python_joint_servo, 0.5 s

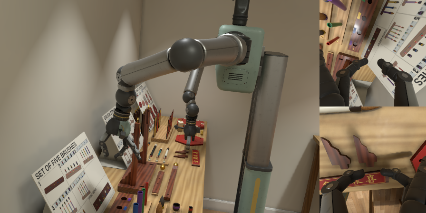R joints 57 62 -127 114 -30 -39 -144, 224 -328 33, -1 -4 -100, 2 -100 4, 31, tips 0 -26 129, 23 103 129, 0 23 130, -23 101 130. L joints 91 68 -114 110 -60 -14 -31, 483 383 239, 17 1 -98, 92 35 17, 20, tips 0 20 145, 23 -102 129, 0 -18 147, -23 -102 129. Torso joints 928. Base. Camera 158 1508 743, 14 -96 -25, -98 -16 9
right.servo_j([0.989, 1.083, -2.210, 1.989, -0.529, -0.672, -2.519])
right.gripper.move(0.031)
right.move_thumb(0.000, -0.026, 0.129)
right.move_index(0.023, 0.103, 0.129)
right.move_middle(0.000, 0.023, 0.130)
right.move_ring(-0.023, 0.101, 0.130)
left.servo_j([1.591, 1.193, -1.986, 1.911, -1.056, -0.239, -0.543])
left.gripper.move(0.020)
left.move_thumb(0.000, 0.020, 0.145)
left.move_index(0.023, -0.102, 0.129)
left.move_middle(0.000, -0.018, 0.147)
left.move_ring(-0.023, -0.102, 0.129)
torso.move(0.928)
base.move(0.000, 0.000, 0.000)

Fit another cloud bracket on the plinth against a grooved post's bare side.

right.servo_j([0.965, 1.066, -2.217, 1.960, -0.480, -0.676, -2.551])
right.gripper.move(0.032)
right.move_middle(0.000, 0.024, 0.130)
right.move_ring(-0.023, 0.103, 0.129)
